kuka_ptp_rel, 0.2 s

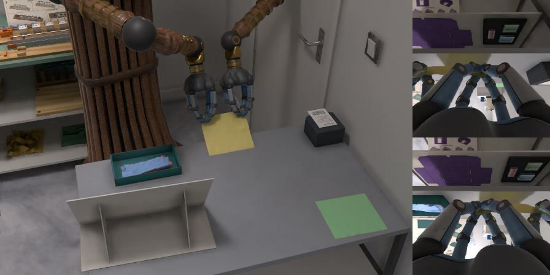R joints -10 90 -124 116 56 -86 104, 467 131 85, 50 -13 -86, 76 53 36, 6, tips 0 -12 179, 13 0 179, -1 13 179, -14 1 179. L joints 76 85 -132 140 20 -56 29, 505 277 85, 50 -13 -85, -40 84 -37, 6, tips 0 11 179, 10 0 178, -1 -14 178, -13 -2 178. Torso joints 350. Base. Camera 1887 -675 1296, -68 39 -62, 50 86 -1

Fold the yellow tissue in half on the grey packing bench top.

R: PTP_REL {A1 5.02, A2 2.55, A3 5.19, A4 1.84, A5 7.48, A6 4.92, A7 -6.17}
R: GRIP(0.0)
R: SET_thumb({thumb_x 0.0, thumb_y 3.0, thumb_z -1.1})
R: SET_index({index_x -3.8, index_y 0.0, index_z -1.3})
R: SET_middle({middle_x 0.7, middle_y -3.7, middle_z -1.7})
R: SET_ring({ring_x 3.6, ring_y -0.2, ring_z -1.8})
L: PTP_REL {A1 -4.07, A2 6.78, A3 6.04, A4 0.83, A5 17.98, A6 -1.33, A7 -3.02}
L: GRIP(0.0)
SET_torso({t1 -2.6})
